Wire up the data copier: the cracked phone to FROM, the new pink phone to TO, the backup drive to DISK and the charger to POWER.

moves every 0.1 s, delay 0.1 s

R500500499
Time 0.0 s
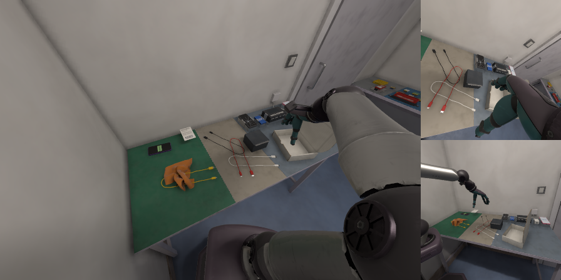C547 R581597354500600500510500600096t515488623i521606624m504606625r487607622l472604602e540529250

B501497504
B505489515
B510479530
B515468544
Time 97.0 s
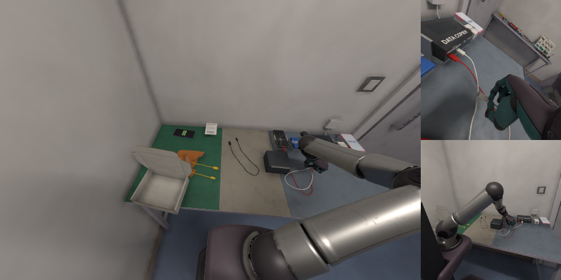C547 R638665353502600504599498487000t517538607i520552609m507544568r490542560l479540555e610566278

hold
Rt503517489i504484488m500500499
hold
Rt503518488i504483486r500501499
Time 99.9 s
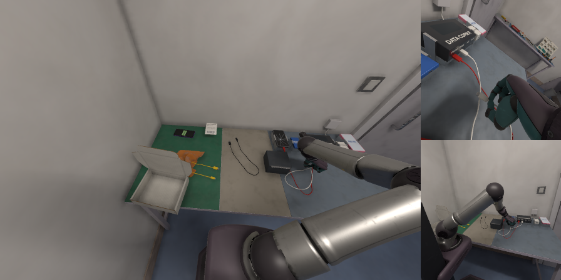C547 R638666354503600505599498489000t517539607i519551609m507545563r490543556l478542551e611567278

hold
hold
hold
R500502508
R501506518
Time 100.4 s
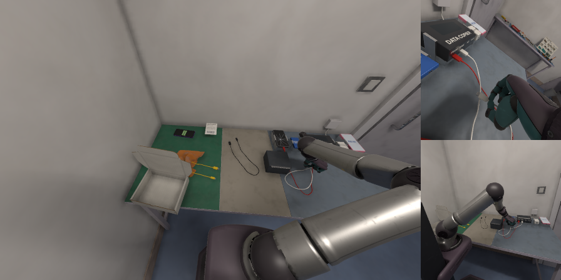C547 R638666354503600505599498489000t517539607i519551609m507545563r490543556l478542551e611567278

R502510531
R503513540
R503512543e502529535
R502510542
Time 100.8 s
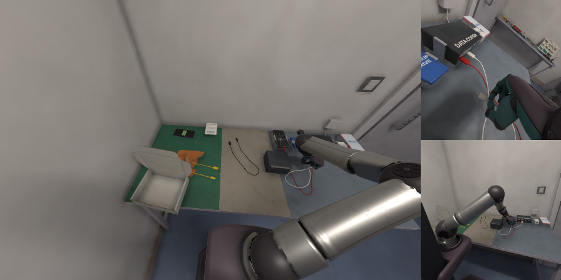C547 R639669363503600504599498489000t517539607i519551609m507545563r490543556l478542551e611572285

R502507536
R501503530
R501501519
hold
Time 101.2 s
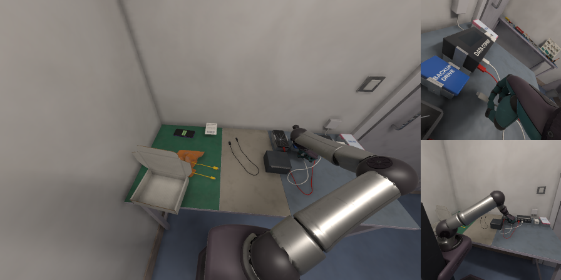C547 R640671375502600504599498489000t517539607i519551609m507545563r490543556l478542551e611579294

hold
R499499500
hold
hold
hold
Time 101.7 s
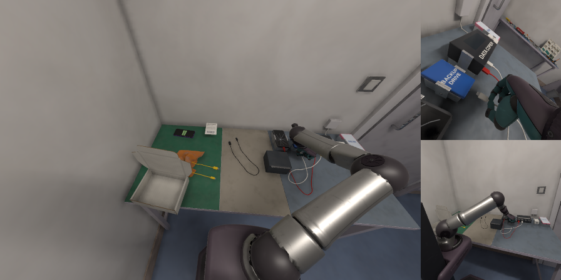C547 R640671378503600504599498489000t517539607i519551609m507545563r490543556l478542551e610581296

hold
hold
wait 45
R500499504
R501498509
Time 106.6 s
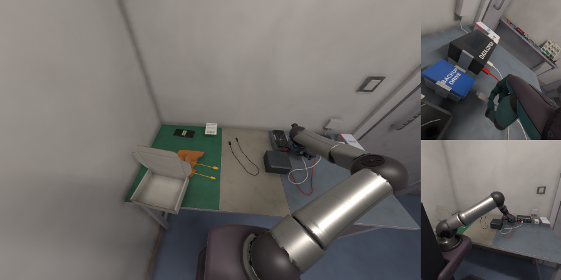C547 R640671378503600505599498489000t517539607i519551609m507545563r490543556l478542551e610581296

R501498511
R501498510
R500499508
R500500506
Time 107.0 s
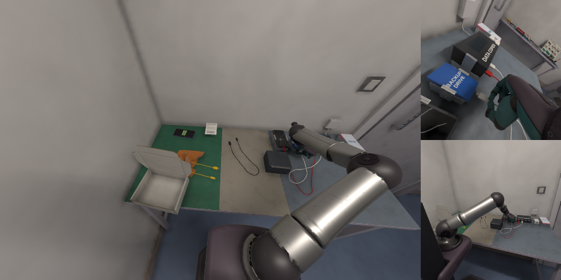C547 R640671381503600504599498489000t517539607i519551609m507545563r490543556l478542551e610582299

R501501504
R501502502
R501502501
R500502501
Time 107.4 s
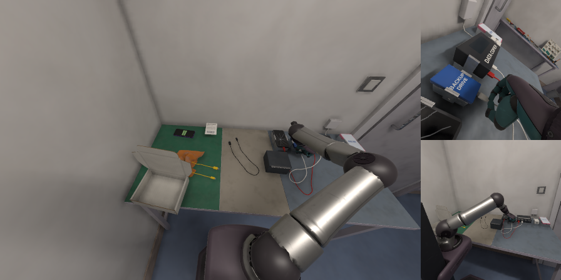C547 R641672382503600504599498489000t517539607i519552609m507545563r490543556l478542551e609583300

R500500502
R499499502
R499496503
R498495504
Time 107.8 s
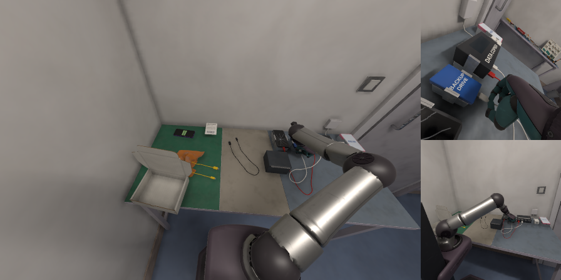C547 R641672383503600504599498489000t517539607i519551609m507545563r490543556l478542551e610584300

R498494506
R498495508
R498496511
R497497513
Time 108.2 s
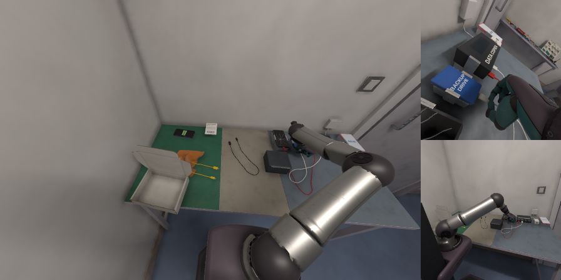C547 R641672383503600504599498489000t516539607i519552609m507545563r490543556l478542551e609584301

hold
R498498509
R498498509501499500500
hold
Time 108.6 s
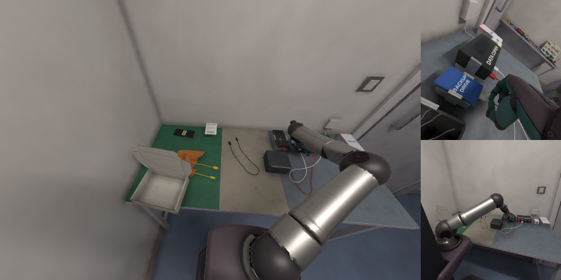C547 R641671385503600504599498488000t515539607i519552609m507545563r490543556l478542551e609585303

hold
R498498505
R498498502t505519487i504483485m500500502r500499501l500499501
R498498500t503504497i501498494m500500504r500499504l501498505
R498496497t502494500i499509498m500498508r500499506
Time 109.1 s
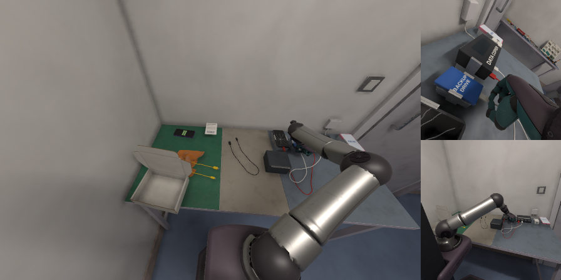C547 R641671384503600504599498489000t515539607i519552609m507545564r490542557l478541552e609584302

R498489495t502491501i499511499m499499509r500499505l501498506
R498478492t502493501i499508501r500500502l500499504
R497463490t500490500i499510500m500500502r500500502l500500503
R492453492500499501500t500493500m500500501r500500502
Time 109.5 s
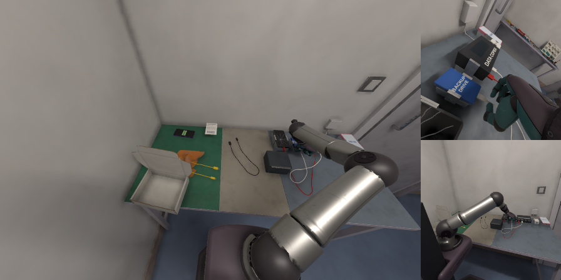C547 R640668383503600504599498489006t518532607i518562608m506543573r490541563l479539558e609582300

R474457499500498501500i499505500m500500501
R455469506500496501500r500500502e488481500
R438483512500496501500r500499501e485488510
R431492514500496500500r500499501e483492517
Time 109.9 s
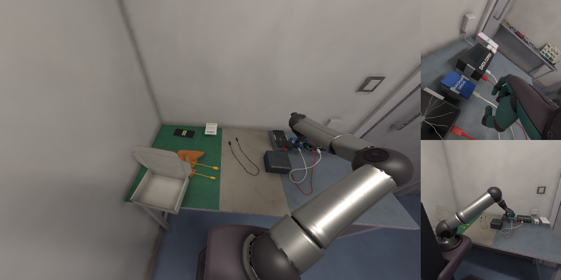C547 R632655383502600505600499492015t518526607i517569608m506543574r490541565l479539559e606573297

R428497515500496500500
R428499515500496500500
R428499515500496500500
R428499516500496500500
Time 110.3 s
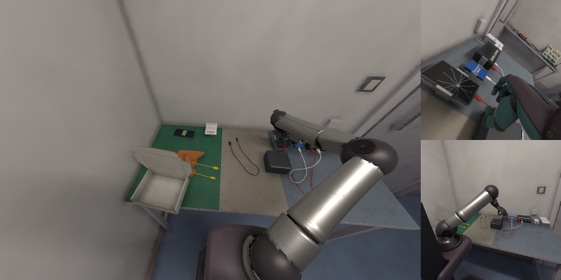C547 R609654388502600505600499496015t518525607i517569608m506543574r490540566l479539559e600571302

R427499516500496500500
R427499516500496500500
R427499515500496500500e472508530
R428499515500496500500
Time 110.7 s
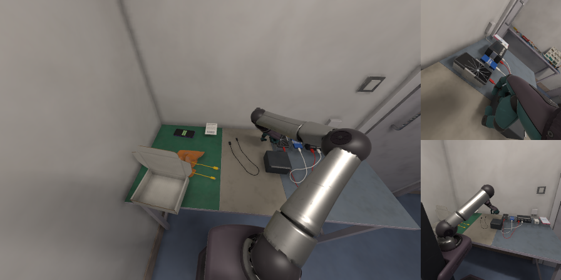C547 R586654393502600505600498501015t518525607i517569608m506543574r490540566l479539559e592571311

R428499515500496500500
R428499516500496501500
R428499516500496501500
R429500515500496500500
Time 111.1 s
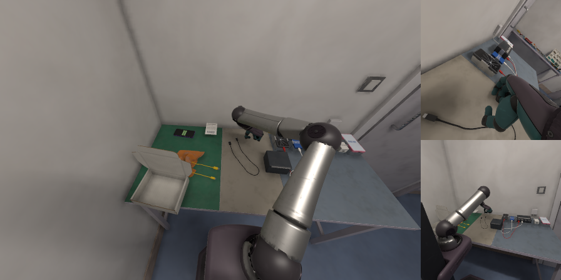C547 R563654399501600505600498505015t518525607i517569608m506543574r490540566l479539559e582573321

R432509514500495500500
R437521513500495500500
R452538510500496500500
R467551507500496500500
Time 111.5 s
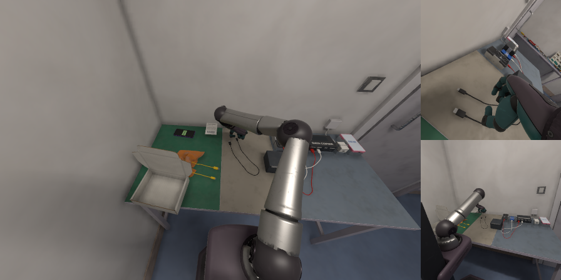C547 R541658404501600505599498510015t518525607i517569608m506543574r490540566l479539559e569578329

R482551504
R491543502
R496527500
R499514499
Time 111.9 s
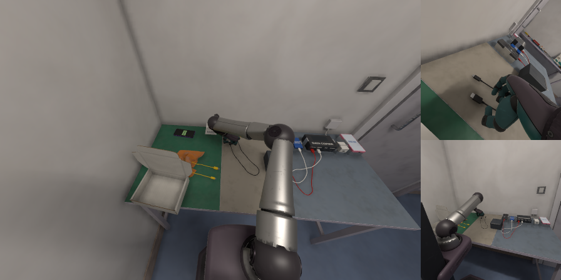C547 R535673405501600504599498513015t518525607i517569608m506543574r490540566l479539559e562587335

hold
hold
R501500499500499500500
R501499499
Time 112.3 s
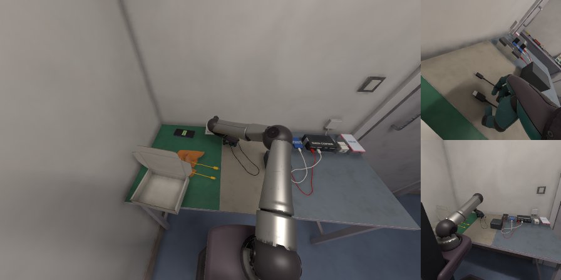C547 R535675405501600505599498513015t518525607i517569608m506543574r490540566l479539559e561589336

hold
R502502499t500505499i501495500
R505507500
R507511501500501500500t500503500i500497500
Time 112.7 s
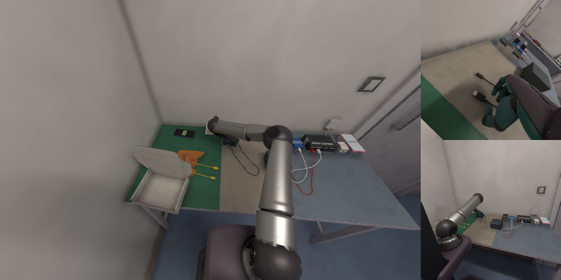C547 R535676405501600505599498514012t518528607i517566608m506543574r490540566l479539559e562589336

R506511501t500505498i500495497m500500499r500500499l500500499
R504510501t500501500i500499500m500501500r500500501l500499500
R502509500t500503498i501494498m500500499r500500499l500500499
R501507500t501510495i502487494m500500497r500500497l500500498
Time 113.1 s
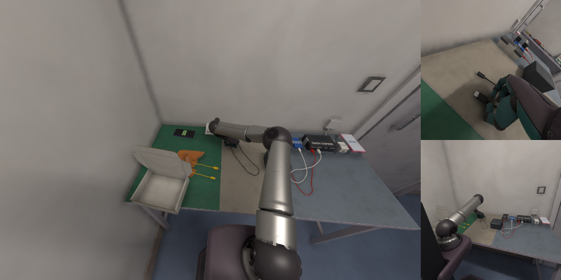C547 R536680406501600504599498513006t518532606i518563607m506544574r490540566l478539559e562592337

R501504499t500501500i500498500m500500501r499500500l501500500
Rt500496502i499505502r500500502
Ri498509505r500500502l500500502
Rt500501502i500497502l500500501
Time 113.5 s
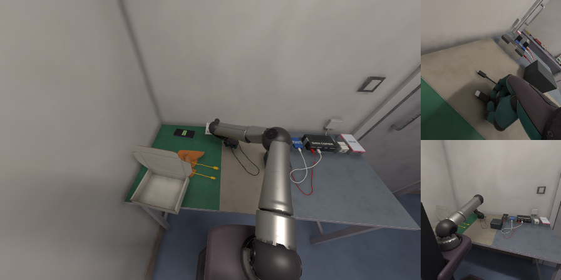C547 R536681406501600505599498513003t518533605i518560607m506543574r490540566l479539559e562593337

Ri501496501
Ri501495500
Rt500503500i501495500
Ri500495500
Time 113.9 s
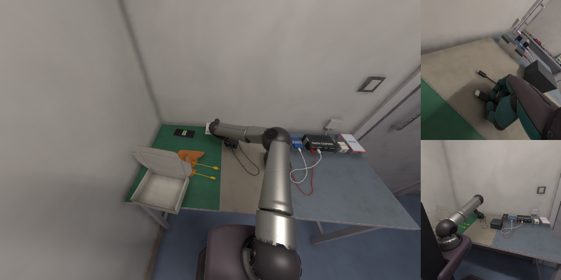C547 R536681406501600505599498513000t518536606i519557608m506544574r490540566l479539560e562593337

Ri500495499
Rt500502500
Rt500502498i501496498
Rt500503498i501495498m500500498r500500499l500500499
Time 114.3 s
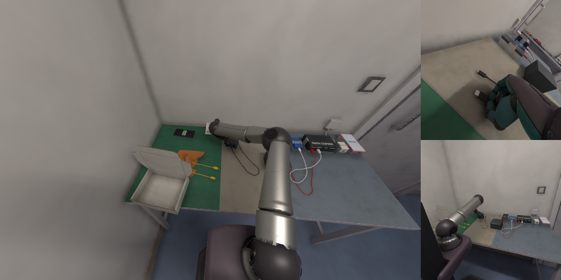C547 R536681406501600505599498513000t518537607i519553608m506543574r490540566l479539560e562593337

Rr500500498l500500498
Rm500500498
Rt500504498
Ri501496497m500500499r500501499l501501499
hold
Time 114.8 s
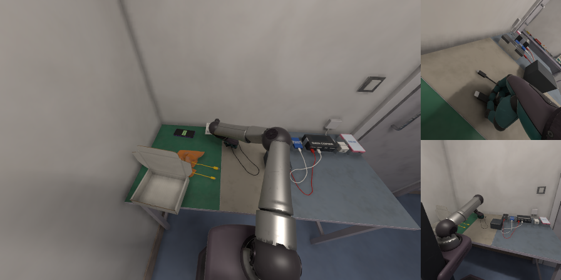C547 R536681406501600505599498513000t518537606i519552608m506544572r490540564l478539558e562593337

hold
hold
hold
R502499499
Re502504501
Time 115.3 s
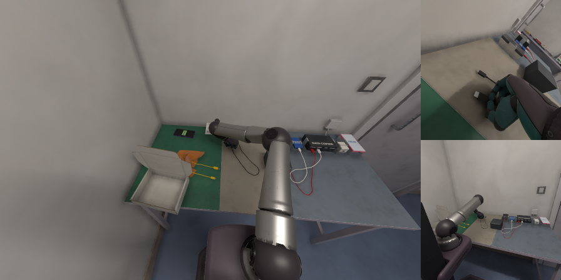C547 R536681406501600504599498513000t518537606i520552608m506544571r490541563l479540557e562593337

hold
hold
hold
hold
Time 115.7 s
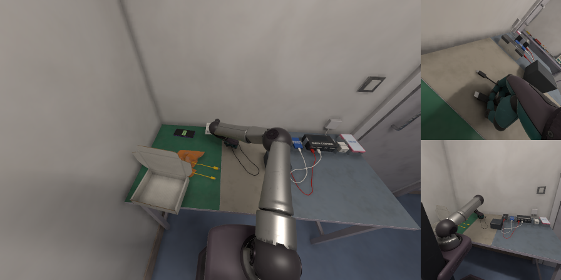C547 R537681406501600504599498513000t518537606i520552608m506544571r490541563l479540557e562593337

R501493499
R501486499
R504477497501501501500
R507471495500502501500
R514462493500504500500
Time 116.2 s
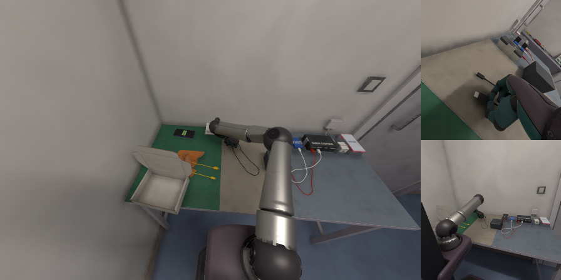C547 R537678406501600505599498513000t518537606i520552608m506544571r490541563l479540557e563591336

R520457491500505500500
R530460488500506500500
R538469486500507500500
R539480486500507500500
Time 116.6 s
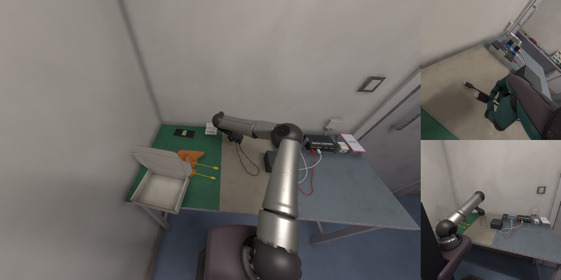C547 R542666403501600505600499508000t518537606i520552608m506544571r490541563l479540557e568583332

R533488489500506500500
R521494492
hold
hold
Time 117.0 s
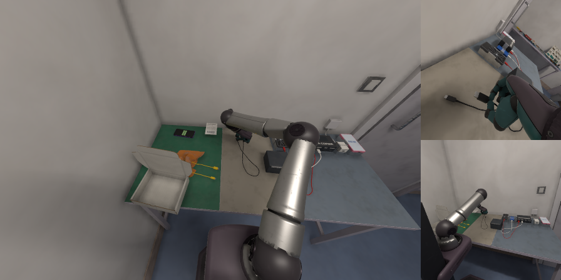C547 R553661400501600505600499501000t518537606i520552608m506544571r490541563l479540557e574579328

R501499499
hold
hold
B501497500
B503487500
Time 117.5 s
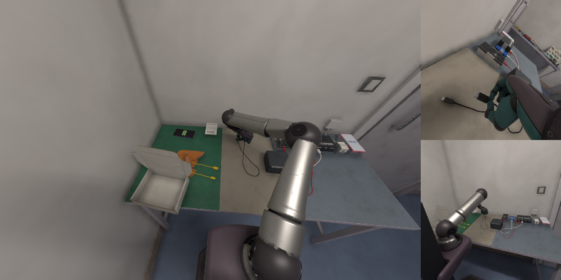C547 R554661400501600505600499501000t518537606i520552608m506544571r490541563l479540557e574578327

B505472500
B508459499
B510449499
B512443499
